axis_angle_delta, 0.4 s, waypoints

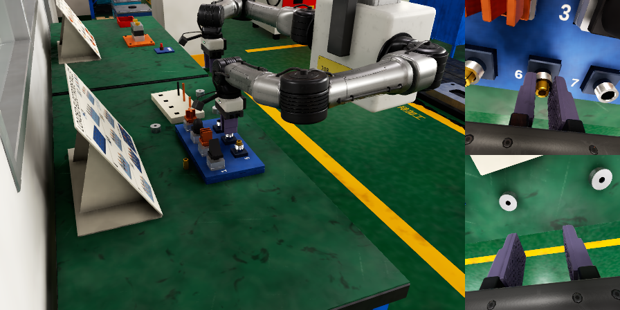R 320 -390 150, 0 0 -100, -14 -99 0, 46. L 423 -78 71, 0 0 -100, -14 -99 0, 18. Base. Camera 951 906 630, -42 -76 -51, -88 48 0

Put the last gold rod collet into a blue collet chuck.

right position: 0.0 0.0 0.0
left position: 0.0 0.0 0.4; rotation: -0.59 -0.80 0.09 0.2; gripper: 3.5
